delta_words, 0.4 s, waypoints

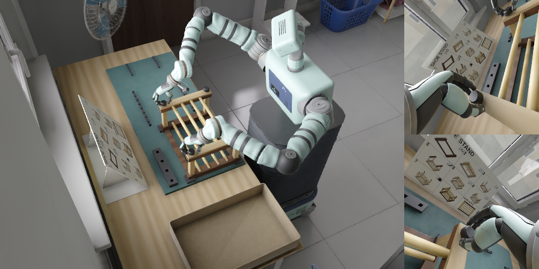R -157 1286 1273, 0 100 1, -99 1 -16, 29, tips 12 18 104, 18 59 105, 3 60 105. L -23 1285 994, 1 100 0, 100 -1 -9, 33, tips 13 -16 104, 18 -63 106, 3 -62 105. Base. Camera 1489, 1 76 64, 100 -1 0

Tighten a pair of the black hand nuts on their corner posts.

R down 1 away 2 ccw 52 open 3t500500500i500502500m500502500 L left 1 up 1 away 1 ccw 52t499500500i500500500m500500500 B500500500
